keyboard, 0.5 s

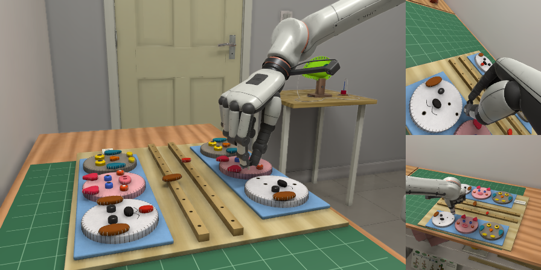R 102 239 697, -8 100 -5, -74 -10 -66, 2, tips 21 50 177, 23 82 178, 9 64 91, -14 60 82, -31 59 74. Base. Camera 321, 0 26 96, 100 -1 0

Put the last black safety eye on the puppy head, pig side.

> d27 f10 s19 q6 x2
